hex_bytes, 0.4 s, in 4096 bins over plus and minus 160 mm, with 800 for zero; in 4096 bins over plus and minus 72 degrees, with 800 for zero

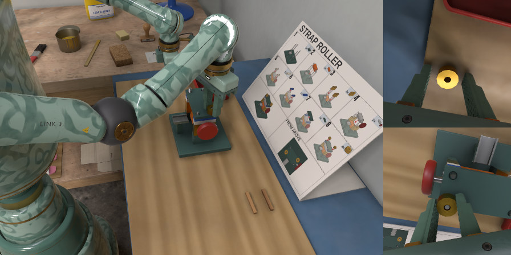R 70 541 621, 0 100 -1, -60 0 80, 25. L -53 663 914, 1 100 0, 23 0 -97, 44. Base. Camera 686, 2 70 71, 100 -3 0

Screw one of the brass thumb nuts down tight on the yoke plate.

8038068047F9805DAADA98008008008008008009A2800800800
